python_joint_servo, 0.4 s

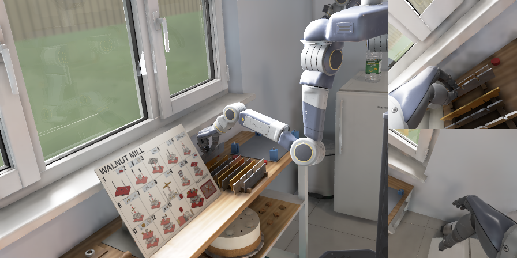R joints 74 84 -49 100 77 -96 18, 459 -374 422, 0 0 -100, 100 0 0, 96, tips 15 -12 123, 21 106 124, 4 106 125, -13 107 122, -28 104 102. L joints 85 19 -72 100 14 -59 7, 499 361 104, 17 4 -99, -95 -24 -17, 0, tips 15 -40 124, 24 -53 125, 6 -54 125, -10 -42 56, -22 -42 51. Torso joints 616. Base. Camera -590 1290 706, 74 -59 -33, -65 -75 -10
right.servo_j([1.299, 1.473, -0.863, 1.751, 1.346, -1.678, 0.321])
right.gripper.move(0.096)
right.move_thumb(0.015, -0.012, 0.123)
right.move_index(0.021, 0.106, 0.124)
right.move_middle(0.004, 0.106, 0.125)
right.move_ring(-0.013, 0.107, 0.122)
right.move_little(-0.028, 0.104, 0.102)
left.servo_j([1.485, 0.336, -1.265, 1.747, 0.246, -1.023, 0.117])
left.gripper.move(0.000)
left.move_thumb(0.015, -0.040, 0.124)
left.move_index(0.024, -0.053, 0.125)
left.move_middle(0.006, -0.054, 0.125)
left.move_ring(-0.010, -0.042, 0.056)
left.move_little(-0.022, -0.042, 0.051)
torso.move(0.616)
base.move(0.000, 0.000, 0.000)

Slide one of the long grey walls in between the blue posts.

right.servo_j([1.300, 1.471, -0.864, 1.751, 1.345, -1.677, 0.320])
left.servo_j([1.334, 0.366, -1.255, 1.800, 0.148, -1.107, 0.290])
left.move_thumb(0.016, -0.050, 0.121)
left.move_index(0.022, -0.049, 0.124)
left.move_middle(0.006, -0.050, 0.123)
left.move_ring(-0.011, -0.042, 0.056)
left.move_little(-0.021, -0.041, 0.052)
